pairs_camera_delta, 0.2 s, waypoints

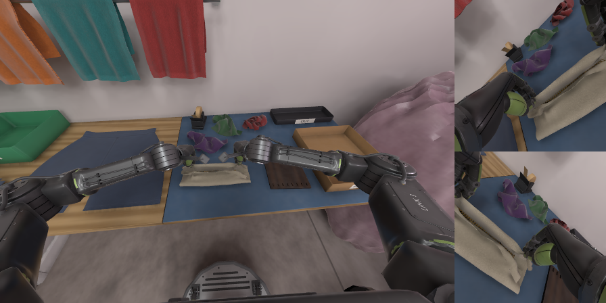R 48 41 643, -3 62 79, -23 -77 60, 0, tips 15 41 125, 23 50 126, 4 50 126, -13 47 122, -28 49 109. L -151 55 635, -1 62 79, -5 79 -62, 0, tips 16 -44 122, 22 -56 125, 4 -53 125, -13 -51 122, -27 -53 109. Base. Head -3 46. Camera 1344, 0 -69 -72

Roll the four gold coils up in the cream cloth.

R: position x=+0 y=-2 z=+0 rotation rx=-1.6 ry=+0.4 rz=+0.4 thumb thumb_x=+2 thumb_y=+22 thumb_z=-9 index index_x=-3 index_y=-11 index_z=-4 middle middle_x=+1 middle_y=-7 middle_z=-3 ring ring_x=+0 ring_y=+0 ring_z=+0 little little_x=+0 little_y=+1 little_z=+0 | L: position x=+0 y=-2 z=+1 rotation rx=-1.6 ry=+0.7 rz=+0.0 thumb thumb_x=+1 thumb_y=-11 thumb_z=-5 index index_x=-1 index_y=+10 index_z=-4 middle middle_x=+0 middle_y=+3 middle_z=-1 ring ring_x=+0 ring_y=-1 ring_z=+0 little little_x=+0 little_y=+0 little_z=+0 | base forward=+0 left=+0 turn_left=+0.0
